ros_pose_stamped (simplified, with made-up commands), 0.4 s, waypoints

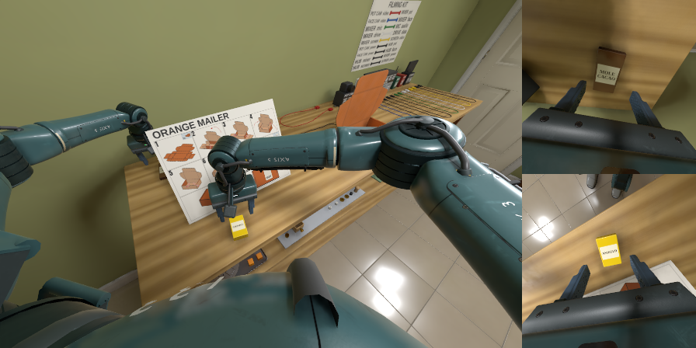R 367 145 82, 0 0 -100, -51 86 0, 73. L 548 530 70, 17 16 -97, -61 80 2, 79. Base. Head 12 44. Camera 109 17 507, 70 15 -70, 21 -98 0
right_pose: {position: {x: 0.3671, y: 0.1445, z: 0.0820}, orientation: {x: 0.266, y: -0.964, z: -0.002, w: 0.002}}
right_gripper: {position: 0.0725}
left_pose: {position: {x: 0.5483, y: 0.5304, z: 0.0703}, orientation: {x: -0.316, y: 0.941, z: 0.046, w: 0.108}}
left_gripper: {position: 0.0787}
base: {forward: 0.0000, left: 0.0000, turn_left: 0.000}
head: {pan: 0.214, tilt: 0.770}

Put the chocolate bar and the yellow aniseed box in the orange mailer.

right_pose: {position: {x: 0.3615, y: 0.1450, z: 0.0197}, orientation: {x: 0.269, y: -0.963, z: -0.001, w: 0.002}}
left_pose: {position: {x: 0.5532, y: 0.5242, z: 0.0168}, orientation: {x: -0.316, y: 0.941, z: 0.046, w: 0.109}}
base: {forward: -0.0002, left: -0.0001, turn_left: 0.000}
